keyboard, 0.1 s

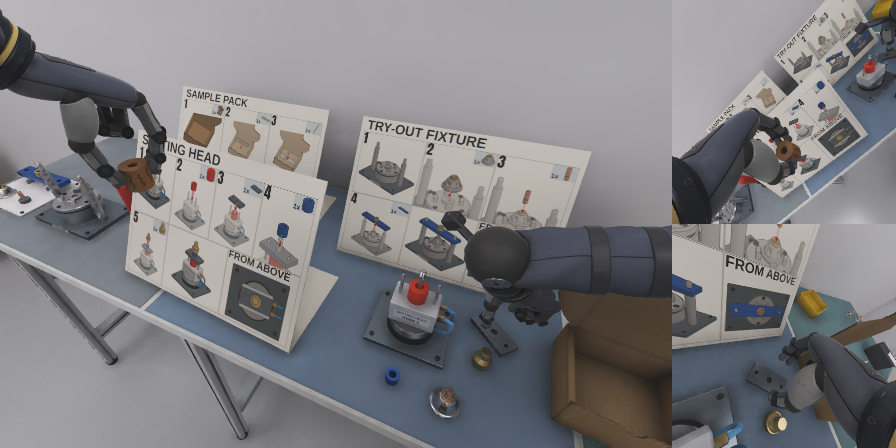R 284 475 327, 0 100 0, 94 0 35, 49, tips 15 15 124, 24 79 125, 6 79 125, -10 40 66, -22 39 59. L -243 200 346, 0 100 0, -57 0 -83, 25, tips 15 -25 124, 24 -65 125, 6 -66 125, -10 -43 56, -22 -42 51. Base. Camera 532, 0 64 77, 100 0 0

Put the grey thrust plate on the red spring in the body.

R> f7 L> x15
